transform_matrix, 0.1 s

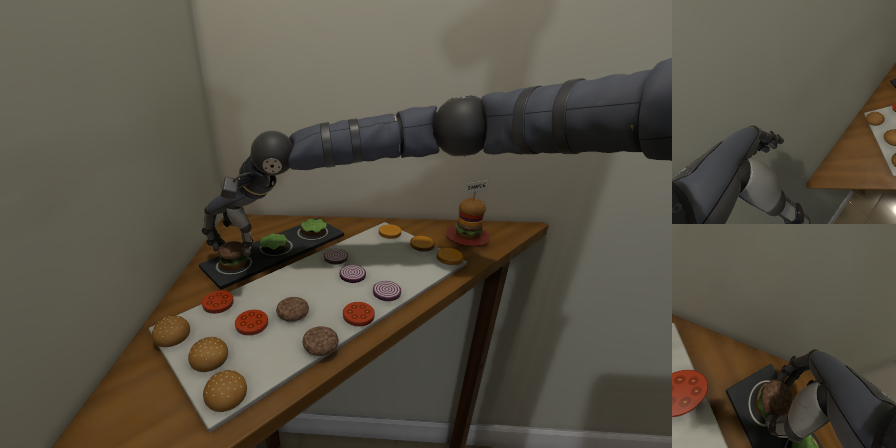R 747 -234 53, 1 0 -100, 100 4 1, 48, tips 15 13 125, 24 76 125, 6 76 125, -10 41 62, -21 40 55. L 586 229 325, 0 0 -100, -100 0 0, 96, tips 15 12 123, 21 -106 124, 4 -106 125, -13 -107 122, -28 -104 102. Camera 292 272 443, 36 -80 -47, -91 -40 -1
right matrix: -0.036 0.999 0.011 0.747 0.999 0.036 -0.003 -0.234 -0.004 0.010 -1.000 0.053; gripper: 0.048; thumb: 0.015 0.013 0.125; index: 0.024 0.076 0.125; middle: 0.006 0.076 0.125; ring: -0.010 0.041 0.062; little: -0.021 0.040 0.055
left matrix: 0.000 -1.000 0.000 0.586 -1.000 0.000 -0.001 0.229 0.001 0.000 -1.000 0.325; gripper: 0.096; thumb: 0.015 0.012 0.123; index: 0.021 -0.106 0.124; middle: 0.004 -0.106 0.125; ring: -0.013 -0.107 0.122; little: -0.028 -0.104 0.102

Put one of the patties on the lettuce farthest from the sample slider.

right matrix: -0.036 0.999 0.011 0.747 0.999 0.036 -0.003 -0.234 -0.004 0.011 -1.000 0.050; gripper: 0.047
left matrix: 0.001 -1.000 0.000 0.586 -1.000 -0.001 0.000 0.229 0.000 0.000 -1.000 0.325
